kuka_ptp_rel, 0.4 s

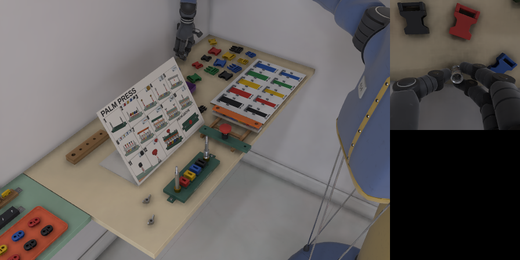R joints 100 71 -119 69 -67 7 32, 723 -860 34, 9 -5 -99, 53 85 1, 6, tips 0 -17 176, 15 17 178, -15 7 176. Torso joints 694. Camera 604 997 1156, 3 -76 -65, -100 -3 0

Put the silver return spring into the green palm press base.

PTP_REL {A1 4.92, A2 1.93, A3 0.06, A4 7.93, A5 -4.42, A6 -2.52, A7 0.97}
GRIP(0.0)
SET_thumb({thumb_x 0.0, thumb_y 2.0, thumb_z -0.8})
SET_index({index_x 0.0, index_y -2.3, index_z -0.5})
